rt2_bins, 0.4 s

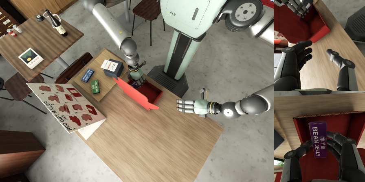R 475 -45 122, 4 10 -99, -3 99 10, 37, tips 0 -28 144, 23 27 147, 0 27 146, -23 27 147. L 439 271 173, 19 -72 -67, -70 38 -61, 40, tips 0 30 145, 23 -28 147, 0 -28 146, -23 -28 147. Base. Camera 729 229 894, -24 -28 -93, -64 77 -6

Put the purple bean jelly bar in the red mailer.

0 128 163 125 122 131 128 211 128 128 128 128 128 128 128 128 128 128 128 128 128 128 128 128 128 128 174 128 128 128 128 128 128 128 128 128 128 128 128 128 128 128
